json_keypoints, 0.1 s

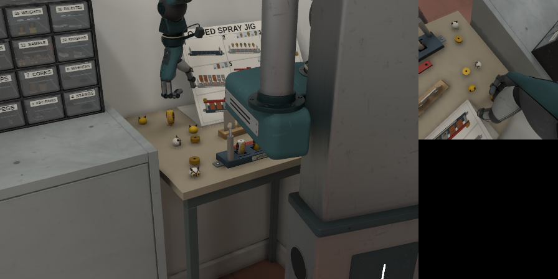R 552 181 125, 22 -56 -80, -23 77 -60, 27, tips 15 28 125, 22 69 99, 5 72 105. Base. Camera -693 450 551, 88 -23 -42, -26 -96 -2
{"arm": {"points": [526.0, 248.5, 221.0, 557.9, 163.3, 139.2, 546.8, 199.6, 110.8], "thumb": [14.8, 28.2, 124.8], "index": [22.4, 69.2, 98.9], "middle": [5.0, 71.9, 105.2]}, "base": [0.0, 0.0, 0.000]}

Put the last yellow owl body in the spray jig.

{"arm": {"points": [528.5, 254.2, 198.1, 589.1, 185.1, 117.4, 565.5, 214.2, 88.6], "thumb": [15.2, 28.1, 124.2], "index": [23.0, 69.5, 98.8], "middle": [5.0, 72.0, 105.3]}}
